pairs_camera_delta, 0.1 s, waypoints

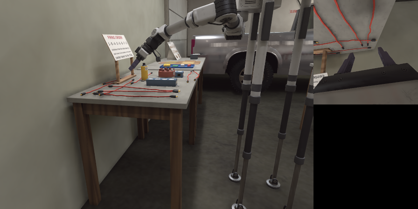R -138 -211 1126, -65 70 28, -8 31 -95, 70. Base. Camera 1102, -3 -95 -31

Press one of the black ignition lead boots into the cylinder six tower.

position x=-98 y=+34 z=+41 rotation rx=-0.1 ry=+0.0 rz=+0.2 grip=-26 | base forward=+0 left=+0 turn_left=+0.0
